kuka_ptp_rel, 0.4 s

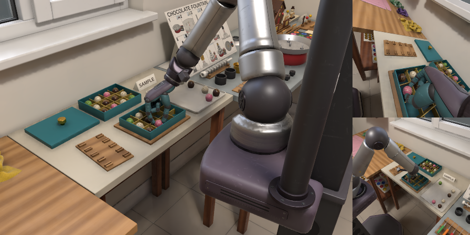R joints 54 43 22 110 39 33 -105, 438 -132 799, -14 9 -99, 80 60 -5, 9, tips 15 30 125, 15 64 126, 6 44 66, -10 41 59, -22 40 54. Torso joints 632. Camera -114 718 1430, 42 -74 -52, -86 -50 2

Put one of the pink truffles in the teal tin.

PTP_REL {A1 0.12, A2 0.09, A3 0.06, A4 0.03, A5 -0.01, A6 -0.07, A7 -0.12}
GRIP(0.0)
